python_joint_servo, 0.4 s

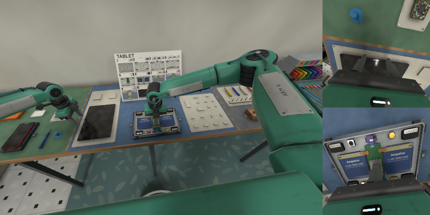R joints 94 21 -113 101 -90 68 79, 538 -39 21, 1 1 -100, 0 -100 -1, 0. L joints 88 60 -103 93 93 -73 -58, 598 391 32, 0 -8 -100, 100 -1 0, 60. Torso joints 592. Base. Camera 129 -10 574, 67 -10 -74, -14 -99 0
right.servo_j([1.645, 0.363, -1.966, 1.754, -1.573, 1.188, 1.381])
right.gripper.move(0.000)
left.servo_j([1.542, 1.048, -1.800, 1.621, 1.615, -1.271, -1.020])
left.gripper.move(0.060)
torso.move(0.592)
base.move(0.000, 0.000, 0.000)

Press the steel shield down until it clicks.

right.servo_j([1.652, 0.366, -1.960, 1.761, -1.565, 1.197, 1.382])
left.servo_j([1.545, 1.050, -1.799, 1.624, 1.615, -1.274, -1.019])
torso.move(0.591)
